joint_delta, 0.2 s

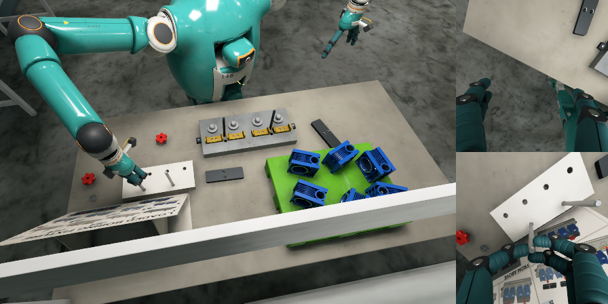R joints 52 117 -59 108 109 -68 -28, 327 -529 137, 1 0 -100, 81 58 1, 0, tips 0 -11 129, 12 9 132, -12 1 128. L joints 88 113 -68 130 -70 86 -51, 306 380 221, 0 1 -100, 1 -100 -1, 126, tips 0 75 145, 12 -74 147, -12 -74 147. Torso joints 471. Base. Camera 749 -436 822, -42 27 -87, 56 83 -1

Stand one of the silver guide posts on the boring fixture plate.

R595508456507502448509500t500507496i500490495m500499500 L499499499499499499500500
